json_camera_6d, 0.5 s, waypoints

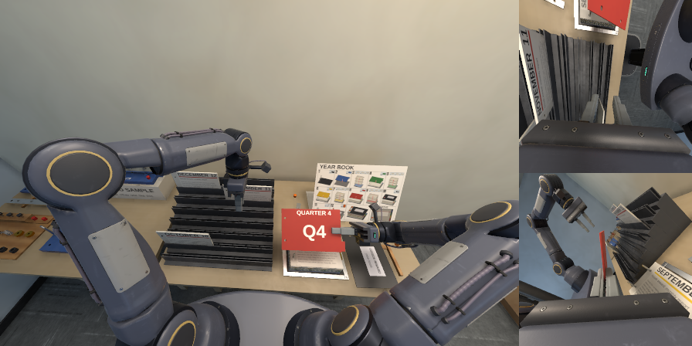R 269 205 621, -100 0 10, 10 10 99, 2. L -67 107 592, -1 86 51, -6 51 -86, 26. Base. Camera 1595, 0 -71 -70
{"right": {"position": [0.269, 0.205, 0.621], "rotation": [0.012, -0.995, 0.103, 0.098, 0.104, 0.990], "gripper": 0.002}, "left": {"position": [-0.067, 0.107, 0.592], "rotation": [0.998, 0.039, -0.044, -0.058, 0.506, -0.861], "gripper": 0.026}, "base": [0.000, 0.000, 0.000]}

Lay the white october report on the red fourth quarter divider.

{"right": {"position": [0.313, 0.239, 0.650], "rotation": [0.030, -0.849, 0.527, 0.134, 0.526, 0.840], "gripper": 0.000}, "left": {"position": [-0.201, 0.151, 0.616], "rotation": [0.998, 0.041, -0.042, -0.058, 0.582, -0.811], "gripper": 0.026}, "base": [0.000, 0.000, 0.000]}
